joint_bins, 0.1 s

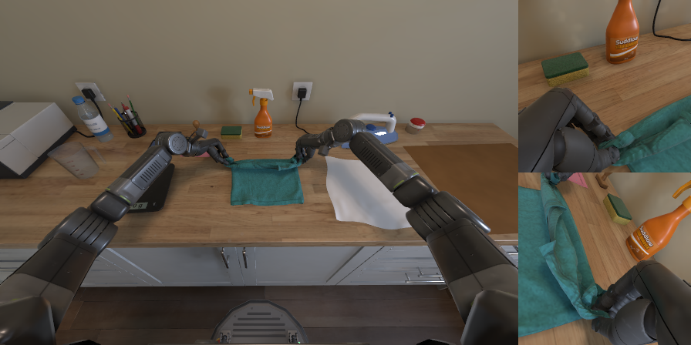R joints 57 31 -51 67 75 -57 -28, 613 -165 954, 6 7 -100, 66 74 9, 0, tips 15 39 125, 23 51 126, 4 49 125, -13 49 122, -28 51 110. L joints 49 29 -44 69 71 -51 21, 612 126 953, -8 -57 -82, -99 14 0, 2, tips 16 -35 125, 19 -52 126, 5 -52 126, -13 -49 122, -28 -51 110. Torso joints 390. Base. Head 0 48. Camera 73 0 1480, 67 0 -74, 0 -100 0

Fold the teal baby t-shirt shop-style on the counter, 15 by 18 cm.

128 128 128 128 128 128 128 84 128 120 128 127 135 128 128 134 128 128 133 127 129 135 127 128 128 128 128 128 128 128 83 128 136 129 128 119 129 128 122 128 128 122 128 129 122 127 128 128 128 128 128 128
